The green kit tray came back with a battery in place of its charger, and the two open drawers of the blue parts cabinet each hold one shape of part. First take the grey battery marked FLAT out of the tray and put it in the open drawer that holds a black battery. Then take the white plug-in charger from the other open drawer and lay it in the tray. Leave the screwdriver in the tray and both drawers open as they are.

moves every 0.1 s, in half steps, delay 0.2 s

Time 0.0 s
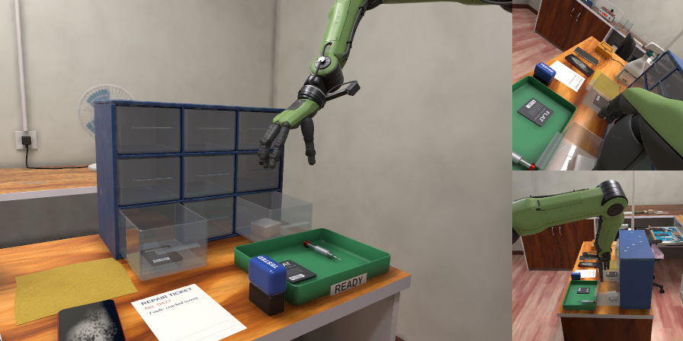C509 R521524436500600500418500443096t515488623i521606624m504606625r487607622e568416484

hold
Rm500498500
Ri498500500m500481499r500489501
Ri496500500m500456485r500458494
Ri495500500m502444462r502436467
Rm502458456r503448447
Ri498500500m502481468r502476456
Rr501496478
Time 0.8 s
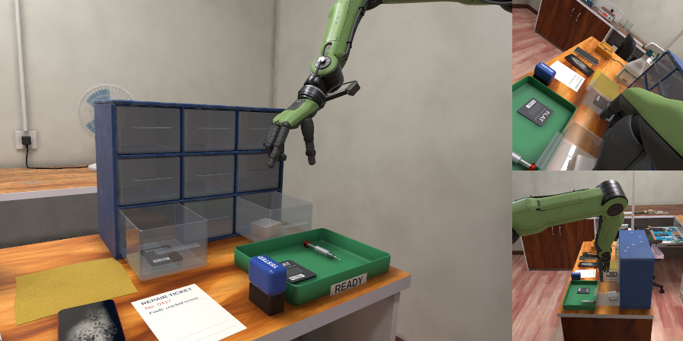C509 R521524436500600500418500443072t515488623i516604624m506546586r490540581e568416484

Rm500498493r500499493
Rt500501500i499499500m500500495r500500495
R503496499500500504500t500509501i499491501
R506492496499498511500t500513501i500489501
R511486494501498518500t500514499i500485496
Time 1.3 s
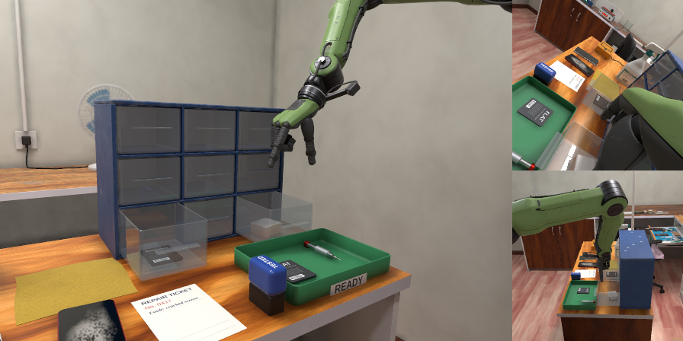C509 R522523435498600500418498443063t515493624i515599625m506544574r490540567e568417485

R517480492501498527500t500512494i500487491
R518476491501500531500t500510491i500492493
R517476488503500532500t500504494i500496493
R516478485504502529500t500503494
R514480480505504527500t500505499i500495499m500500499r500500499
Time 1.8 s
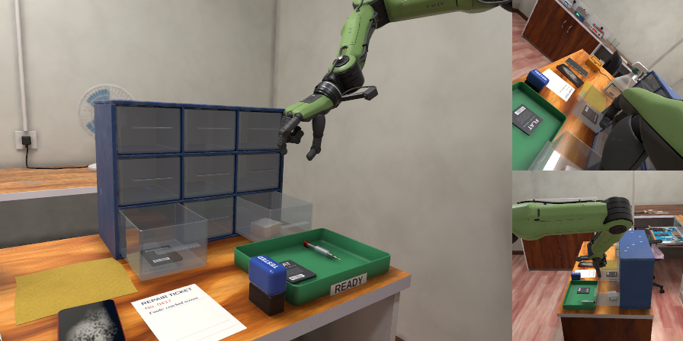C509 R524518433475597501421481442039t515509617i515584617m506544574r490540566e581430499

R510482478506506525500t499501497i500500499m501500500
R506482474508506521500
R503484470509506518500t500499498m500500501
R501484465511508514500r500500501
R499482460513508510500
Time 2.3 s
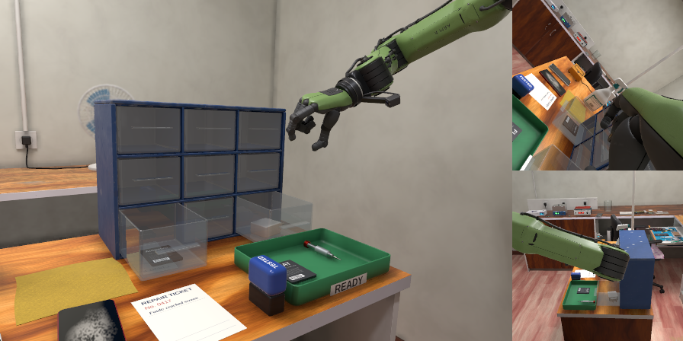C509 R526513428456589509423468444037t515511613i515582614m507544574r490540565e598462503

R494480455513506506500
R491478452513506501500
R490476447513506495500
R486472436516504490500
R481466427516500481500
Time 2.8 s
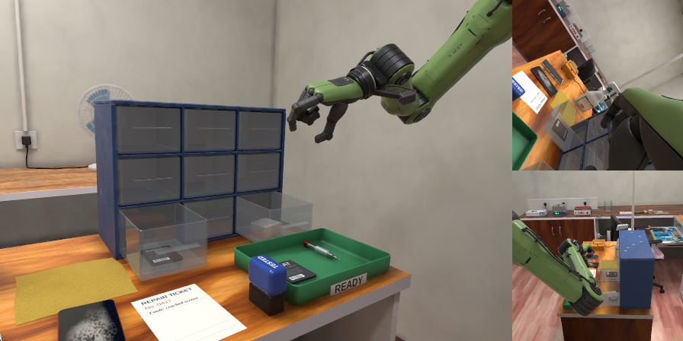C509 R525507416454586522421471446037t515511613i515583614m506544575r490540566e604493479

R480464425514500475500
R480464429508498473500
R483468441506496477500
R489476457505496480500
R493486477501498487500
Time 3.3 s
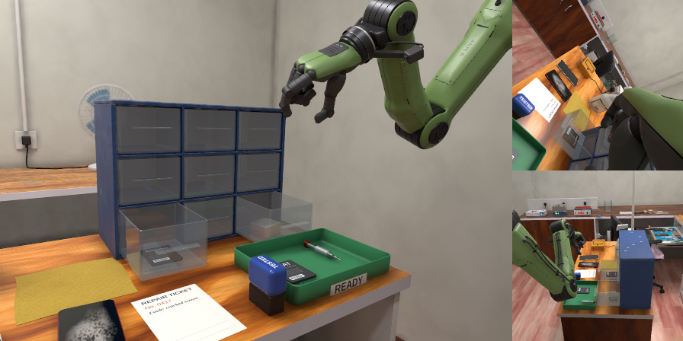C509 R520499398472591530418494443037t515511613i515583614m506544575r490540566e592500440

R498494490
hold
hold
hold
R500502500
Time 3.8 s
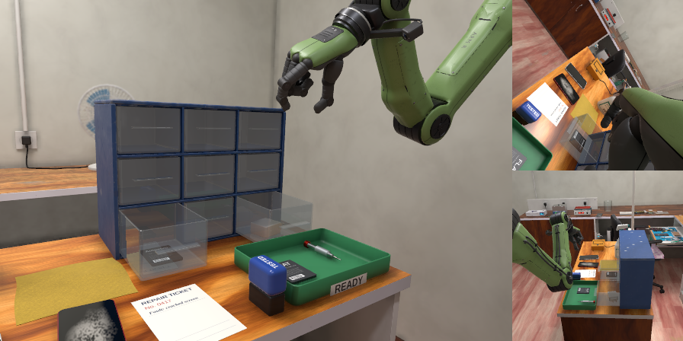C509 R520497395477592531418499443037t515511613i515583614m506544575r490540566e589499434

R500510500e500510500
R500520500e498520499
R500530500e498530499
R500538500e500538500
R500546500e502544501
R500554500e505546504
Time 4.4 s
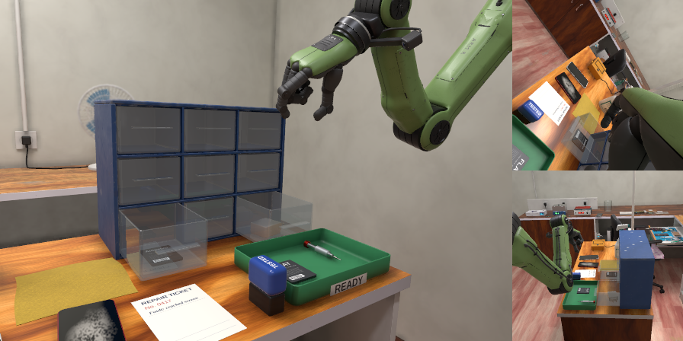C509 R520502395477592531418499443037t515511613i515583614m506544575r490540566e589505434

R500550500e504544502
R500542500e500542500
R500538500e498542499
R500540500e498542499
R500542500e500542500
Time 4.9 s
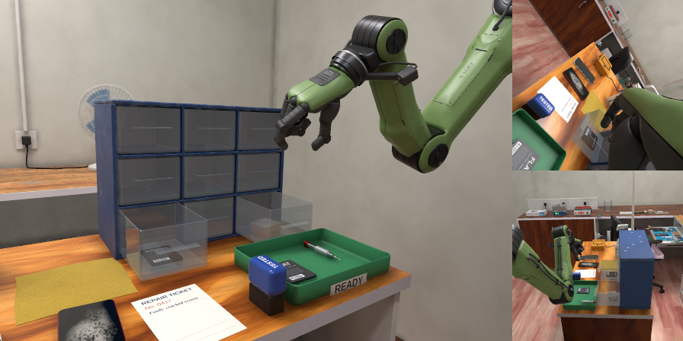C509 R520515395477592531418499443037t515511613i515583614m506544575r490540566e590517435

R500540500e498540499
R500542500e500542500
R501540498e499542497
R501542498e499542497
R500544500e500542500
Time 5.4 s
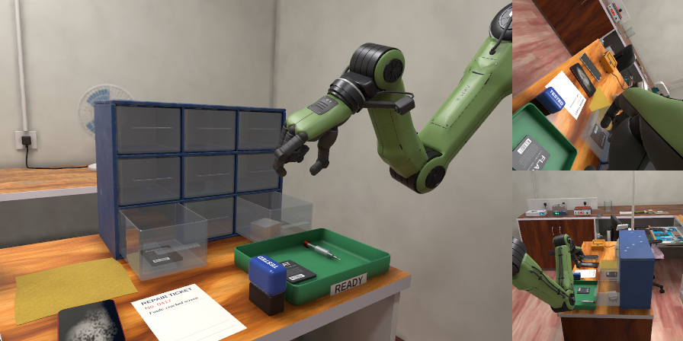C509 R520527395477592531418499443037t515511613i515583614m506544575r490540566e590528435

R500542500e500542500
R500540500e498540499
R500540500e498540499
R500540500e498542499
R500542500e498542499
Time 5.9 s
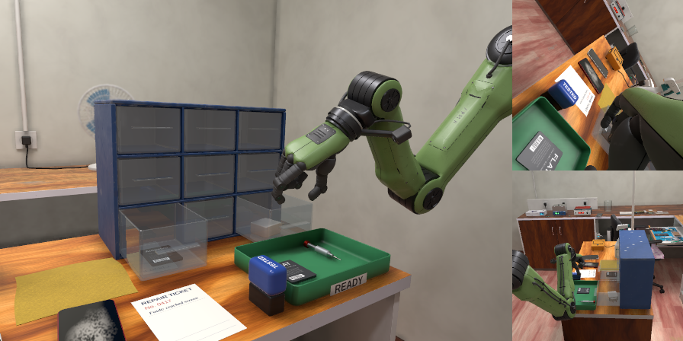C509 R520539395477592531418499443037t515511613i515583614m506544575r490540566e590539435

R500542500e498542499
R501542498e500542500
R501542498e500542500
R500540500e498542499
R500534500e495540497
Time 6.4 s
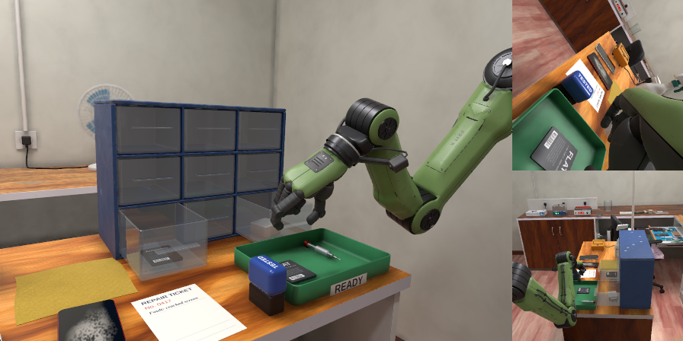C509 R520549395477592531418499443037t515511613i515583614m506544575r490540566e590551434

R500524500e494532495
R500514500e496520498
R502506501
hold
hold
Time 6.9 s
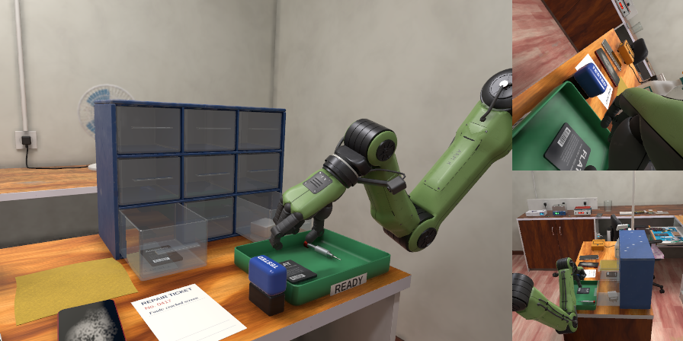C509 R520556395477592531418499443037t515511613i515583614m506544575r490540566e589558434

hold
R518512504499502497500
R538522509497504496500
R546524510495504497500
R544524509495504497500
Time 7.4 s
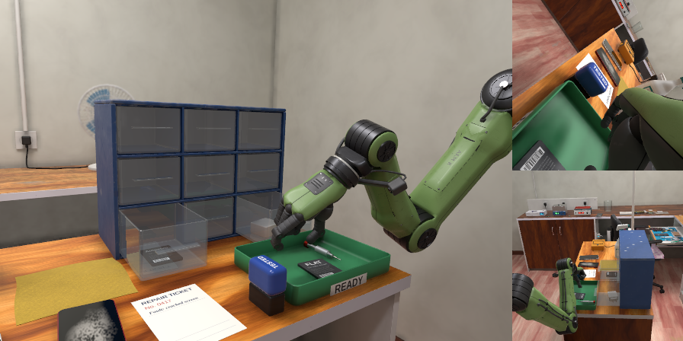C509 R522557396478593531418500443037t515511613i515583614m506544575r490540566e591559436

R528528506
R511530501
R501526498
R499520497500500500500
R500516500500500500500
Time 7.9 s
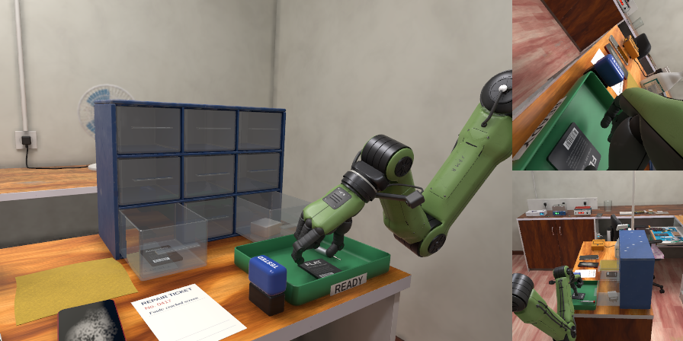C509 R530565397480594528417499445037t515511613i515583614m506544575r490540566e598563440

R500514500
R500510500
Rt500499501
R500508500
R500508500500500500500
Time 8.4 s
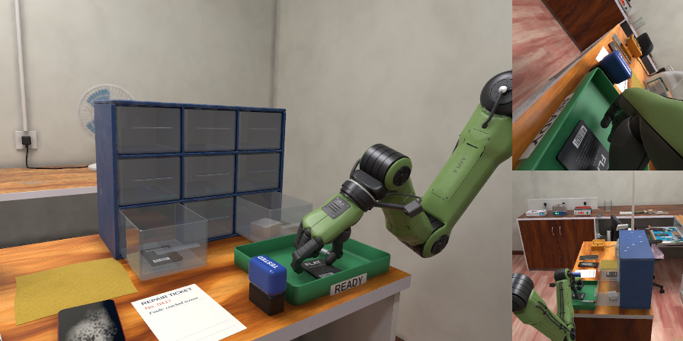C509 R530567397480594528417499445036t514512612i515583614m506544575r490540566e600563441

Rt502498501
hold
Rt503498502
Rt504498502
hold
R499508502
Rt505498502
hold
Rt505498502
Rt505498502
hold
Rt506498501
hold
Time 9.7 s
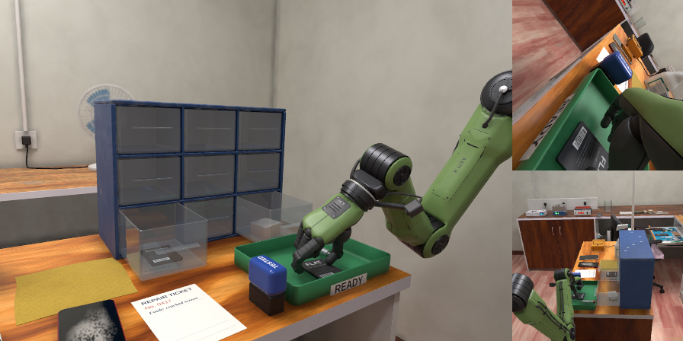C509 R530567397481594528417499444038t514510613i515583614m506544575r490540566e599563440

hold
Rt505499501
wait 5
R498502504
R499492502
R501484503499502502500
R505478503497504501500t500500501
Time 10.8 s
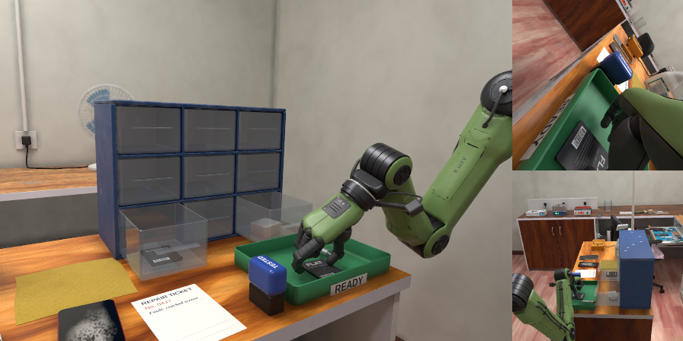C509 R530566397481594528417500445038t518510614i515583614m506544575r490540566e599563440

R512480503496508498500t497501499
R516486503495510497500t496501499
R516500503495510496500t497501499
R514510504495508496500
R510516502496506498500
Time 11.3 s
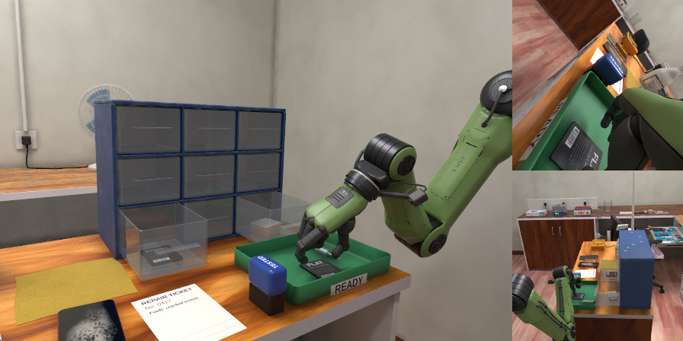C509 R532562398484595526414499450038t516510613i515583614m506544575r490540566e598563440

R504518500
R502518501498500499500
R500516500
R500510500
R501506498
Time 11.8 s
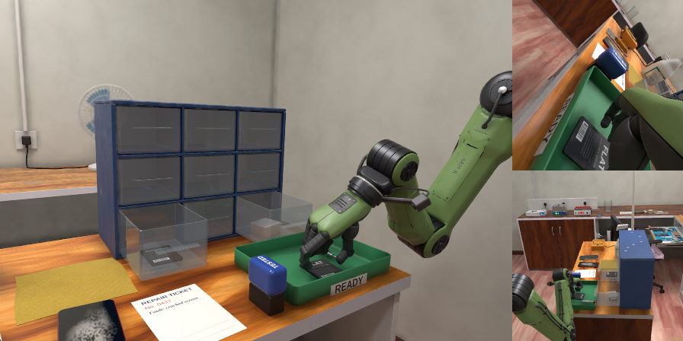C509 R534567398486596524412499452037t515511613i515583614m506544575r490540566e601564442

hold
hold
hold
R499504502t501505494i501495494
R499506502
R499506502i501496495
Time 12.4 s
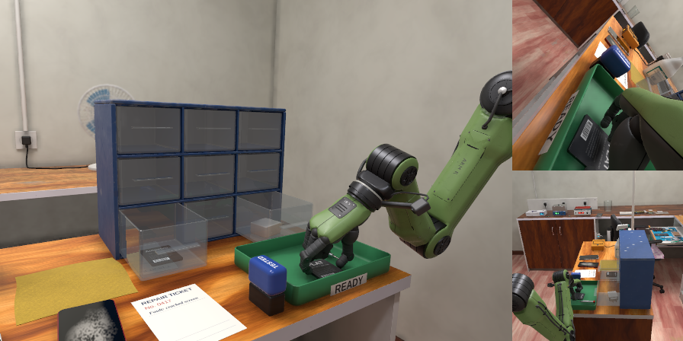C509 R534568398486596523412499452037t515511613i515582614m506544575r490540566e602564442

R499504502t499501501i500498500m500500499
Rt499503502i500494500m500500498r500500498
Rt500506500i501492498m500500497r500500497
Rt501505499i501494498m500500497
Rm500500497r500501498
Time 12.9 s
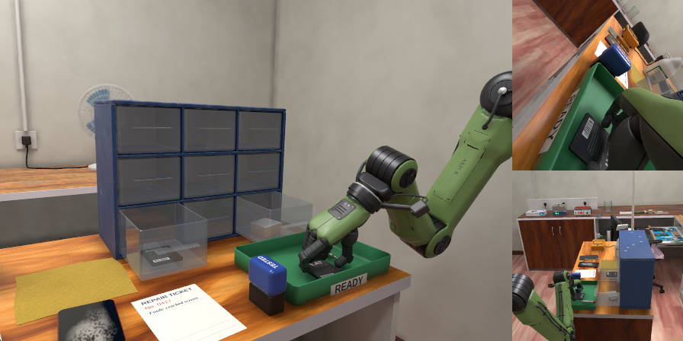C509 R534569398486596523412499452032t515514609i515579609m506544573r490540565e602564443

Ri501495498r500501498
hold
R500502500
hold
hold
R500500500
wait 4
R500498500
hold
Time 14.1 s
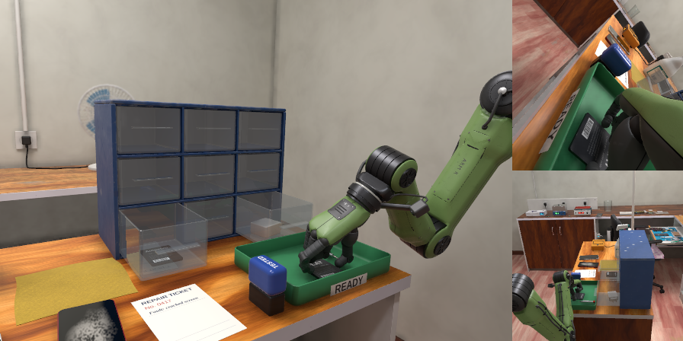C509 R534569398486596523412499452032t515514609i516579608m506544570r490541562e602564443

hold
R500496500t500507498i500493498m500500499r500500499
R499492502
R499490502t500508498i501492498m500500498
R500486500500500500500
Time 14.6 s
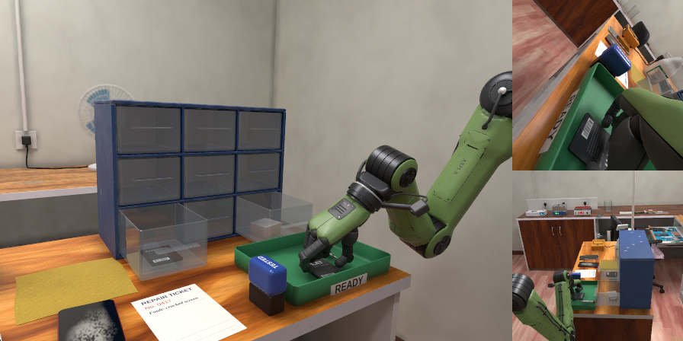C509 R534568398486596524412499452032t516514609i516579608m506544569r490541561e602564443

R500480500t500510498i501490497r500500499
R500474500502500501500
R500472500t501511498i502489497m500500499r500501498
R500482500
R500492500t501513497i502488496m500500498
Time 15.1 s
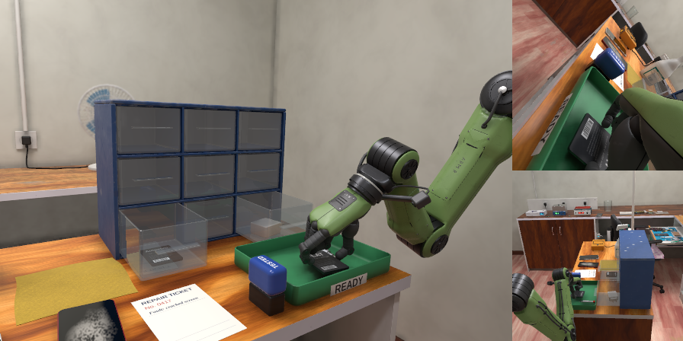C509 R534563398486596524412499453032t516514609i516579608m506544568r490541560e598563441

hold
Rt501514497i502486496r500500499
R498498499
R494494499502496505500t501516496i502485495m500501499
R487488500504490511500
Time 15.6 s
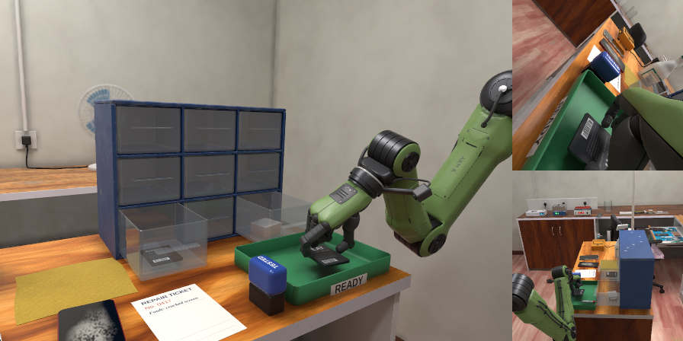C509 R534561398486596525412499453032t516514609i516579608m506544566r490542558e598562440

R475482502508486517500t501517496i502484495m500501498r500501499
R463476503510482522500
R454472503510480527500t501518495i503483494r500501498
R446470502508482530500
R436466501507484532500
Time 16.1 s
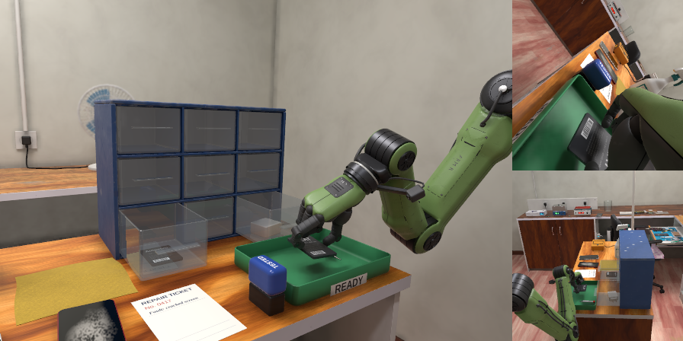C509 R525556399467590528420489441033t516514609i516579608m506545564r490543557e596561444

R427464501506486534500
R415460502503490532500
R406458503497496530500
R402458501489502524500
R402460501482508516500
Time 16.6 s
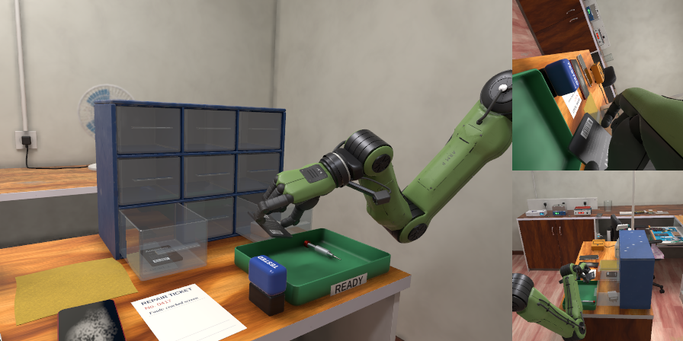C509 R501545399439575525433468433033t516514609i517579608m506545564r490543556e589556448

R402460498477514507500
R402462496473516501500
R409470495469518495500
R422478497469520490500
R432488499471520487500
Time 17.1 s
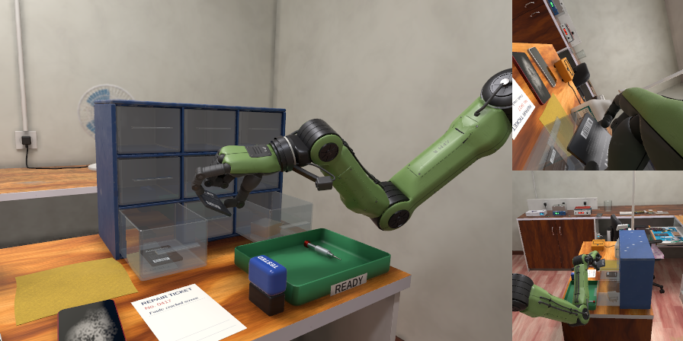C509 R476536398440578517426453452033t516514609i517579608m506545564r490543556e575546441

R441496499473520483500
R451506501474520479500
R459514503475520477500
R469524505479520479500
R474530508481518480500
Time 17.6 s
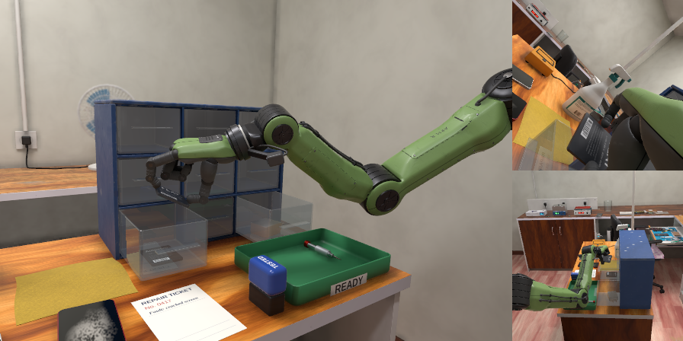C509 R462538398457590507411460478033t516514609i517579608m506545564r490543556e566535431

R482532509484516482500
R489532508488514483500
R496532505492512485500
R501532503493510486500
R504532502493510486500
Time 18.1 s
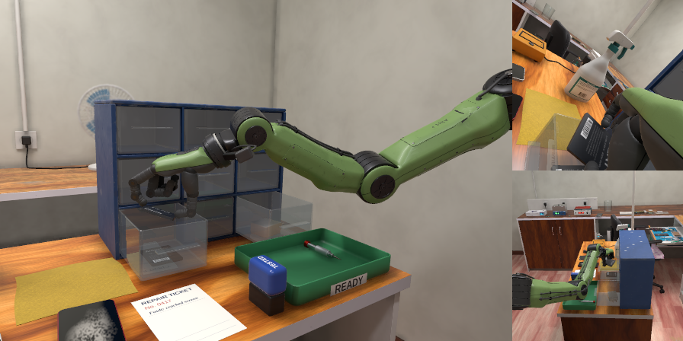C509 R459547399473596500404473495033t516514609i517579608m506545564r490543556e562529427

R504532502495510487500
R504530502495508487500
R504532502496508485500
R502532501496508485500
R501530503496508485500
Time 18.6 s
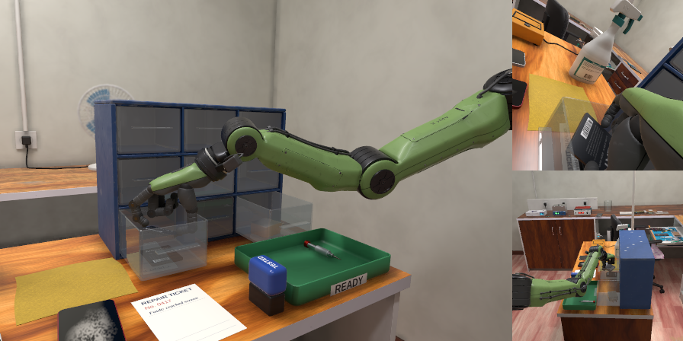C509 R461556400486599497401486504033t516514609i517579608m506545564r490543556e561526425

R501526503497506488500
R501520503498506490500
R501514503499504493500
R502508501500502496500
R502504501
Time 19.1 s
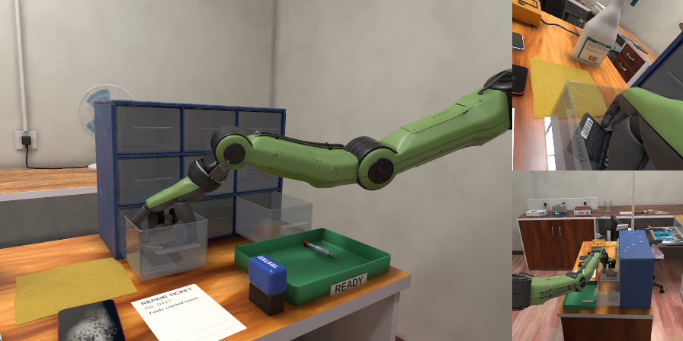C509 R461562400495600495400496509033t516514609i517579608m506545564r490543556e558521422

hold
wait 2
Rt500510498i500491498
R500496500t499500500i500499500
R500494500t499499502i500502503
R500490500t500498505i500503505
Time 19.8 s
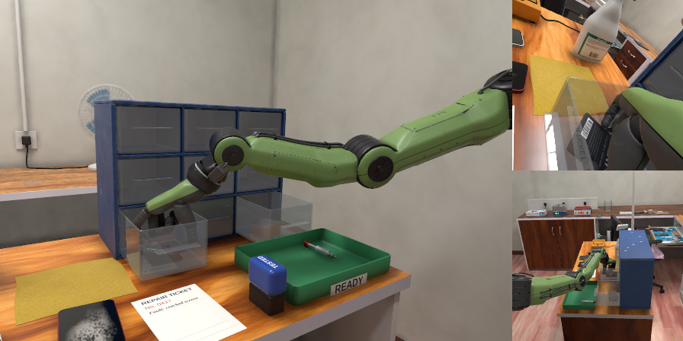C509 R461562400496600495400496509031t516515609i516578608m506545564r490543556e558520422

R501486498501498503500t501494510i500507513m500499504r500498504
R502480496502496505500t500494509m500500506r500499505
R503470495505494509500t500495506i500502506m500500506r500499505
R503458495507492510500t499498503i499502502m500500506r500499505
R500452496504492511500t499499501m500499505r500499505
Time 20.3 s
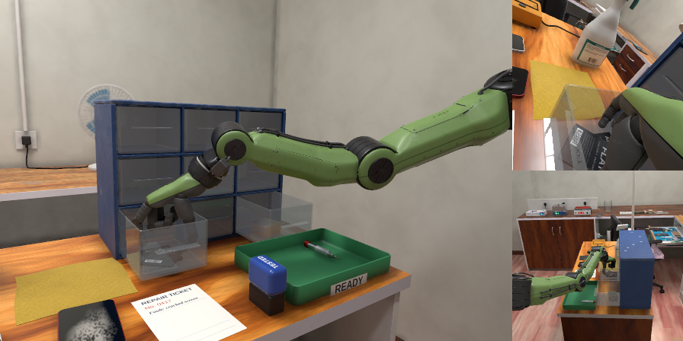C509 R461557400492600497400492506042t516508620i516586621m506545569r490542561e559522423

R500448496502494510500r500499504
R504442491501496507500t500498500
R511436490501496507500
R527432495499500506500
R543438507501504507500
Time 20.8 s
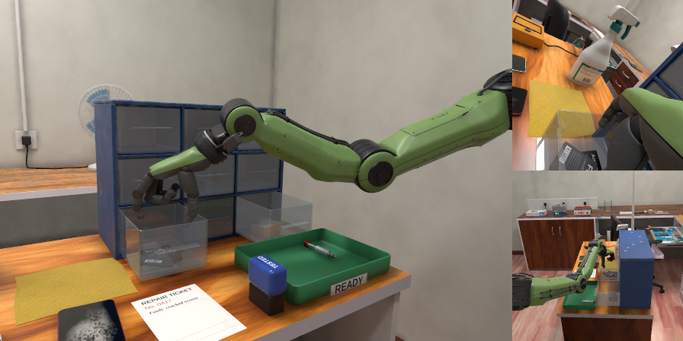C509 R462543398484599498401484500044t515506621i515588622m506544574r490540566e559523424

R559458530508500506500
R570482548519496507500
R578498560526494506500t499500500
R583504563529494505500
R583508563530496501500
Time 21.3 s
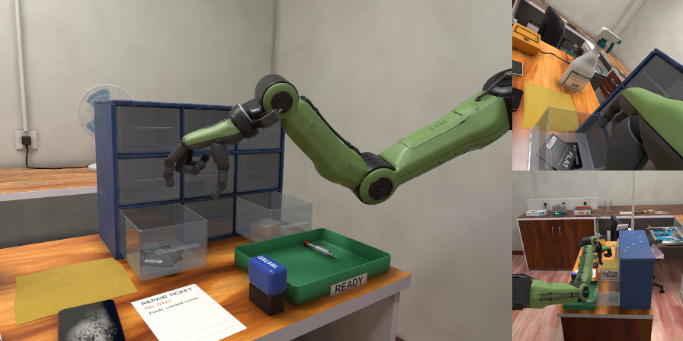C509 R480533409476596512403477496045t515506621i515588622m506544574r490540566e565534435

R582512565530498496500
R581516564525504494500t499500500
R579520563521510492500
R575524561518514491500
R567524555513516491500
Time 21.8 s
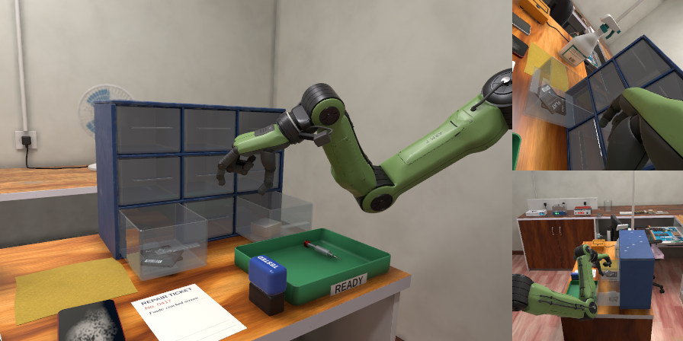C509 R502537427480592534402481493045t514506621i515588622m506544574r490540566e574541454

R550520545511516492500
R533516533507512494500
R518510519
hold
R501500503501502498500
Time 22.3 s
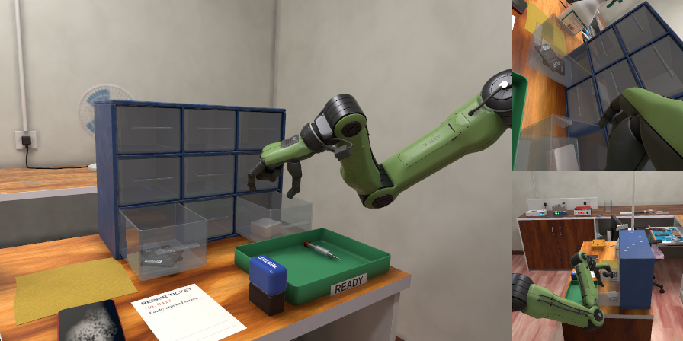C509 R512541436487590541401485502045t514506621i515588622m506544574r490540566e578542465

R500500500
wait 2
Rt502498501i500503501
Rt502493503i500509503
Rt502486502i500512502
Rt501486501i500510501
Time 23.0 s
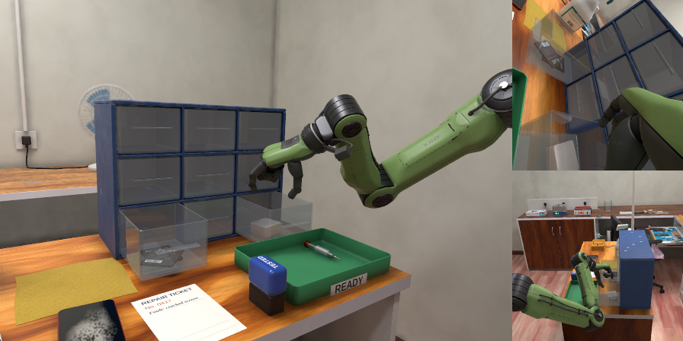C509 R512541436488590541401486502053t515501623i515595625m506544574r490540566e578542464

Ri500509499
Rt499495499
hold
hold
Rt500499500
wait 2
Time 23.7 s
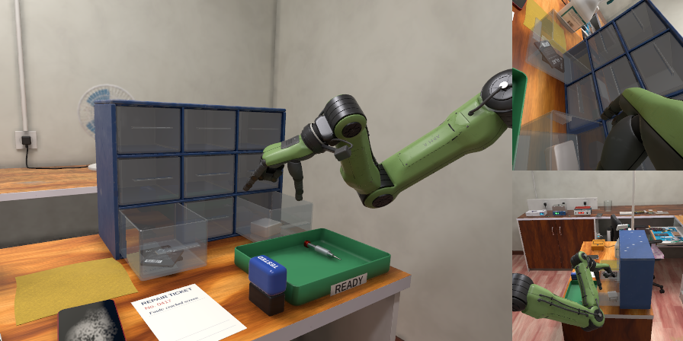C509 R512541436488590541401486502072t515487623i515606624m506544574r490540566e578542464

R502504501499502502500t500507502i500497501
R504508506496506505500t500510502i500489502
R505514509493512506500t500509501i500491502
R506520511490514507500i500493501
R503528512488516508500t500503500i500496500
R500530513488518508500t500504500i500496500
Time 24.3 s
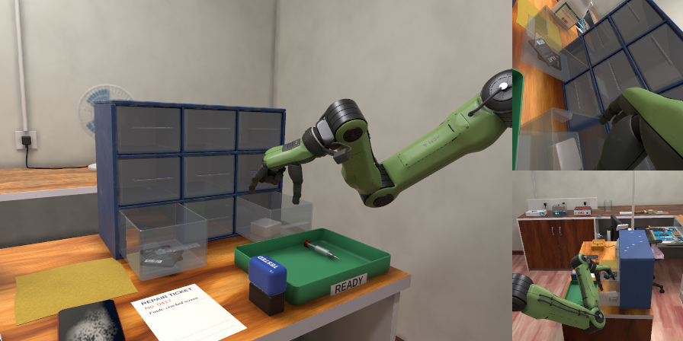C509 R513544437487592538402482510057t515498625i515596626m506544574r490540566e580542468

R499532511486518507500t500502500i500501500
R497532507487518505500t500510501i500492501m500500499r500500499
R495530506487516505500t500501500i500498500m500500501r500500501
R496528505488516503500t500510501i500490501m500500499r500500499
R496524505488516503500t500519499i501482499m500500497r500500497
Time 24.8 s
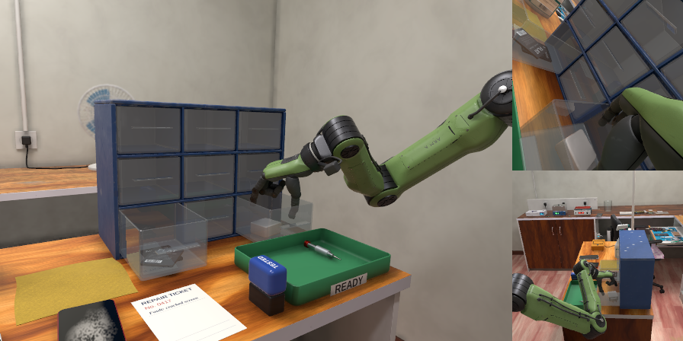C509 R512552440487595528406479528046t515505625i515589626m506544574r490540565e584543472

R496524503488516503500t500502500i500498500m500500499r501500500
R497522501488514501500t500491499i500509499m500500501r500500501
R496518500489514499500
R496514500491514500500
R495514502491516500500m500500501
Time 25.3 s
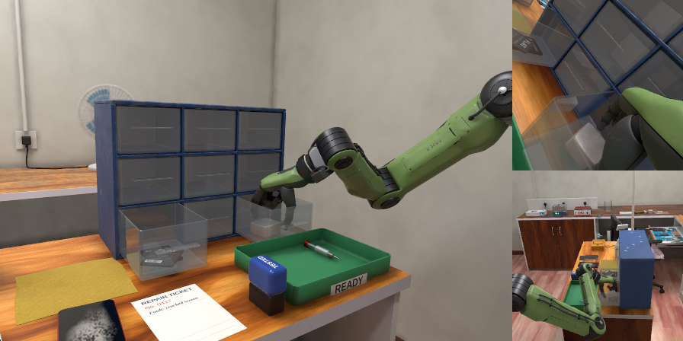C509 R511558440489598519412482543047t515505625i515590626m506544573r490540565e585544471

R497512501492516498500
R497510501492516498500
R498506499494512499500
R497504501495510497500
R497502501497508496500
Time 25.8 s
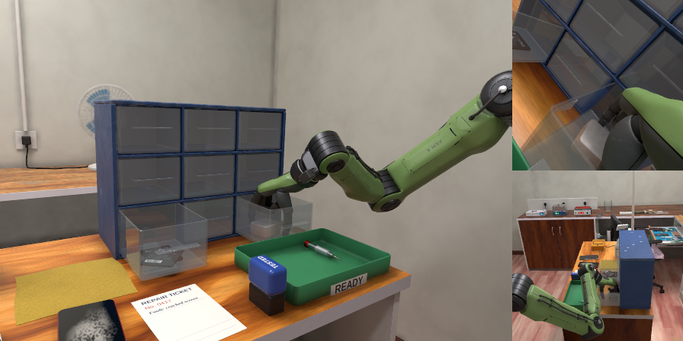C509 R510562440492599513418486556051t515502624i515592626m506544574r490540566e584545468

R500500500498506499500
R500500500498504499500
hold
hold
hold
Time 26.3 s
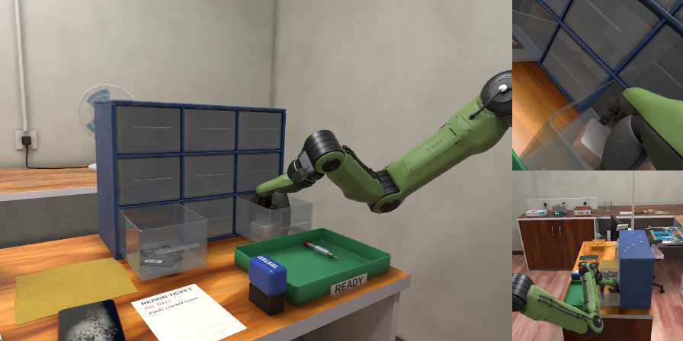C509 R510562440495599511421489560051t515502624i515592626m506544574r490540566e583545466

Rt500505500i500496500
hold
Rt500505500
Rt500505500i500496500
Rt500504500i500496500
Rt500504500
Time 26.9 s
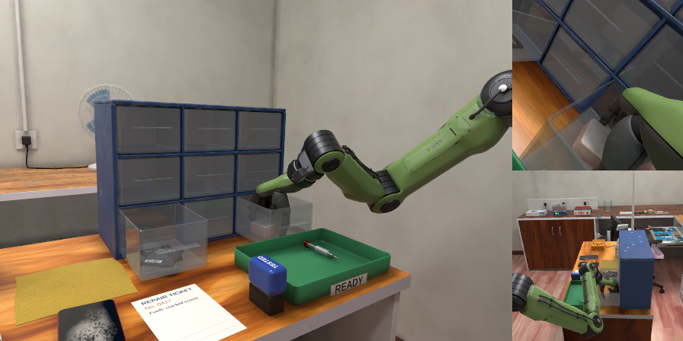C509 R510562440495599511421489560043t515507624i515587626m506544574r490540566e583545466

Rt500504500i500496500
Rt500504500i500496500
Rt500504500i500496500
Rt500503500i500496500
Rt500503500i500495500
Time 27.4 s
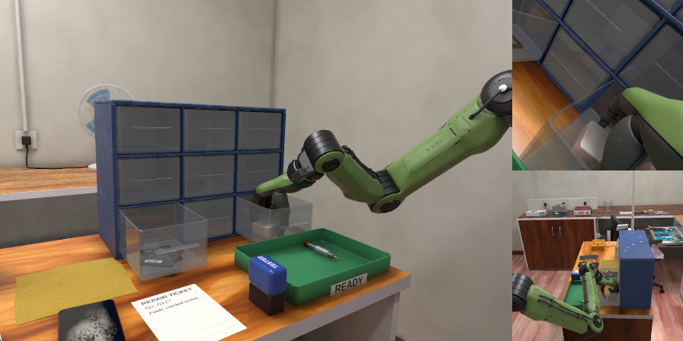C509 R510562440495599511421489560034t515513624i515582626m506544574r490540566e583545466

Rt500503500i500495500
Rt500504500i500495500
Ri500496499
Rt501513498i501487498m500500497r500500498
Rt501521496i502479496r500500497
R501496498499498502500t502523495i503478495m500500497
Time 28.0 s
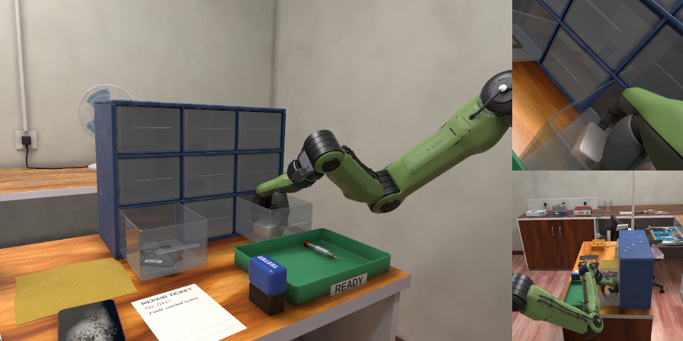C509 R510562440495599511421489560030t515515625i515577625m506544574r490540566e583545466

R504488495499498506500t502524495i503476495m500500497r500500497
R508478493499496511500m500500497r500500497
R509470491499494513500i502476494m500500497
R507464490498494514500m500500497r500501497
R507460490498494514500
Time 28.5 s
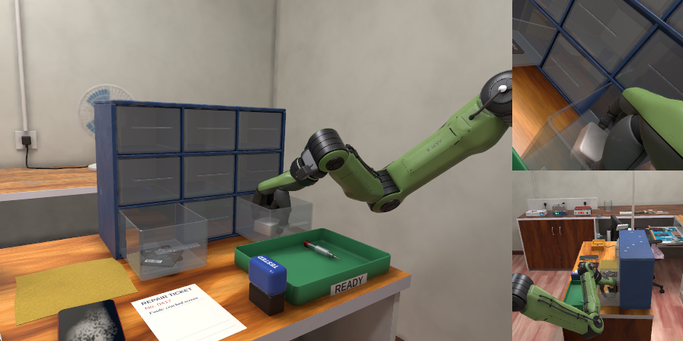C509 R511558439488599510420484558028t515517624i516576625m506544569r490541560e584545469

R507460490500492515500t502525495m500500497r500501497
R507460490500492515500
R507460490498494514500m500500497r500501498
R507460490498494514500
R508458488499492517500
